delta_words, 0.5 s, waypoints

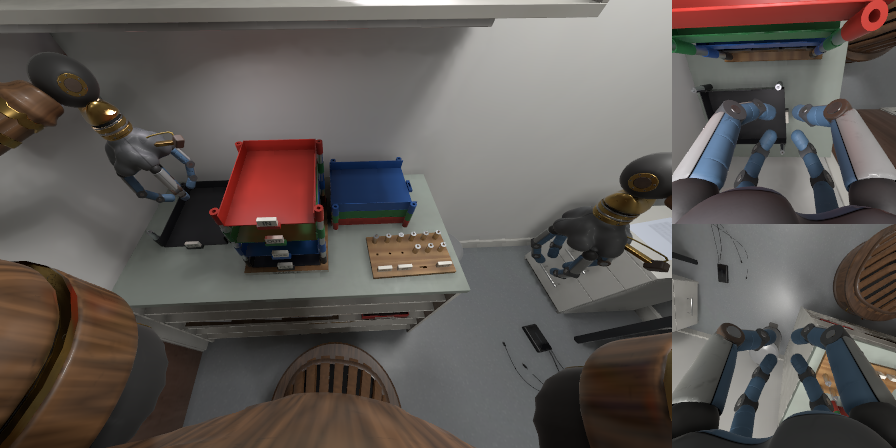R 596 552 277, 9 99 -10, -89 12 43, 38, tips 0 -29 179, 28 0 179, 0 29 179, -29 0 179. L -440 449 447, 12 99 4, 71 -6 -70, 40, tips 0 30 179, 30 0 179, 0 -29 179, -29 1 178. Base. Head 5 54. Camera 765, 0 81 59, 100 0 0

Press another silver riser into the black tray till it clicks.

R right 0 open 1i500500500m500500500r500501500 L right 169 up 88 near 40 tipaway 1 ccw 2 tipright 2 close 1t500500500i500500499m500500500r499500500 B500500500
